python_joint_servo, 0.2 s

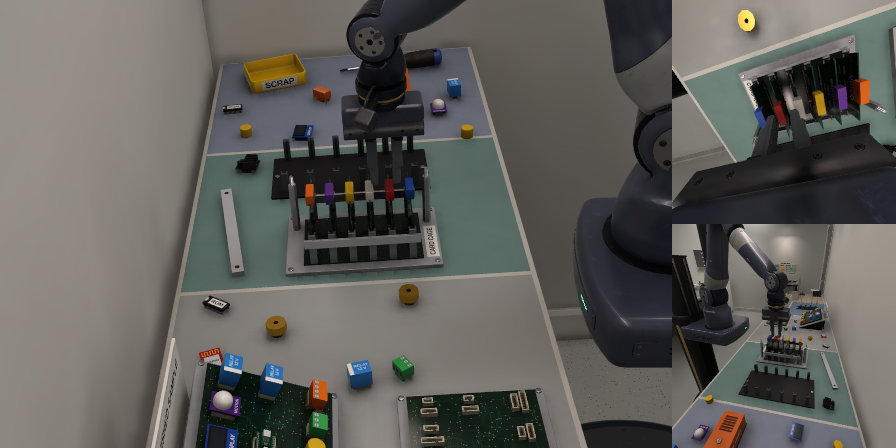R joints 15 29 100 0 51 -110, 438 -99 120, 0 0 -100, 100 8 0, 21. Torso joints 541. Base. Camera 379 1044 865, 10 -80 -59, -100 -7 -7
arm.servo_j([0.260, 0.504, 1.750, 0.006, 0.891, -1.915])
arm.gripper.move(0.021)
torso.move(0.541)
base.move(0.000, 0.000, 0.000)

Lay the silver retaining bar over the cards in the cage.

arm.servo_j([0.256, 0.551, 1.573, 0.005, 1.019, -1.932])
arm.gripper.move(0.032)
